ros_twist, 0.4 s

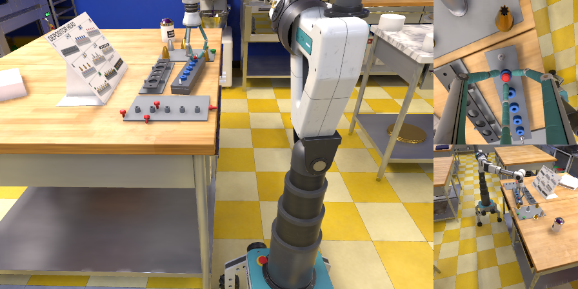R 336 -789 963, -1 0 -100, -58 82 0, 33, tips 0 -23 199, 20 12 200, -20 12 200. Base. Camera 280 666 1438, -2 -83 -56, -100 4 -2

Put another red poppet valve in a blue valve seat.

twist: {linear: {x: 0.005, y: 0.017, z: 0.062}, angular: {x: 0.00, y: -0.01, z: 0.02}}
gripper: {position: 0.034}
thumb: {thumb_x: 0.000, thumb_y: 0.000, thumb_z: 0.000}
index: {index_x: 0.000, index_y: 0.000, index_z: 0.000}
middle: {middle_x: -0.003, middle_y: 0.001, middle_z: 0.000}
cmd_vel: {linear: {x: 0.000, y: 0.000}, angular: {z: 0.000}}
